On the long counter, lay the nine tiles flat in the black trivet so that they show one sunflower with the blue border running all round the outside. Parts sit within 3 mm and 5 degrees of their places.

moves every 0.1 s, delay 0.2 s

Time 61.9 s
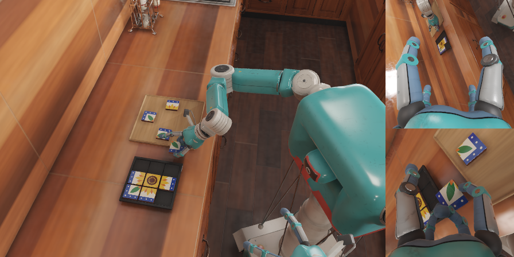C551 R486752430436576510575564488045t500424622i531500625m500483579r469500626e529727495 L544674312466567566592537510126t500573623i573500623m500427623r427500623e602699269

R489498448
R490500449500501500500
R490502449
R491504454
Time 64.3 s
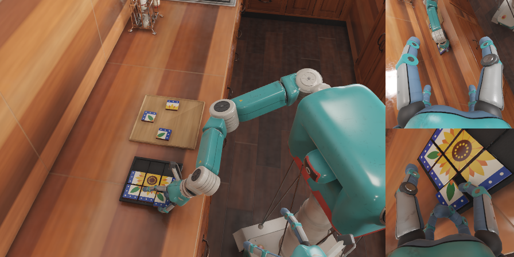C551 R476760383437577512575564485045t500424622i531500625m500483579r469500626e528725447 L544674312466567566592537510126t500573623i573500623m500427623r427500623e602699269

Ri507500500r493500500
Ri507500500r493500500
Ri504500499r496500499
Ri500500499r499500499
Ri499500499r500500499
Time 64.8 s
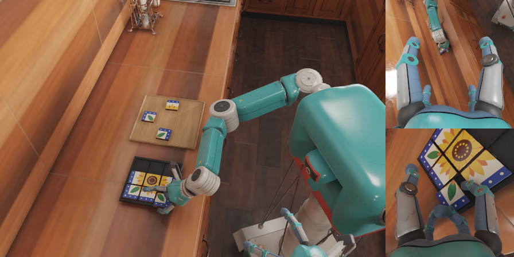C551 R476760383437577512575564485045t500424622i536500625m500483579r464500626e528725447 L544674312466567566592537510126t500573623i573500623m500427623r427500623e602699269

Ri499500499r501500499
Rr501500499
Ri500500499
Rr500500499
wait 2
R500497500503500500500
R500496501506500499500
R502496506505500499500
R503497511
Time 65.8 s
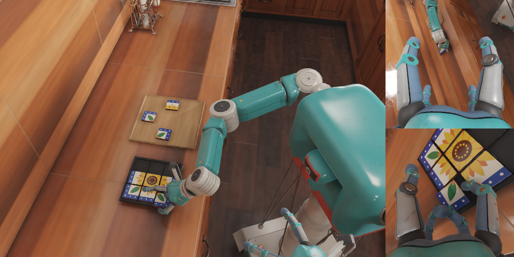C551 R475760383437577513575564486045t500424622i536500623m500483579r464500623e528725446 L544674312466567566592537510126t500573623i573500623m500427623r427500623e602699269

R502499512
R502499510
R502498506
R502498503
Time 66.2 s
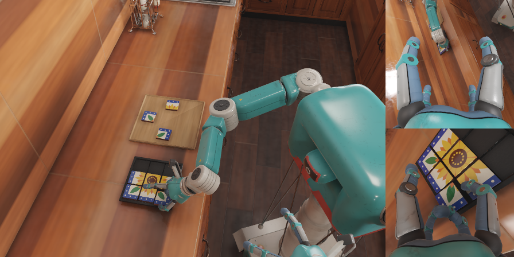C551 R476760387438577516576564489045t500424622i536500623m500483579r464500623e528724448 L544674312466567566592537510126t500573623i573500623m500427623r427500623e602699269

hold
hold
hold
R501494500
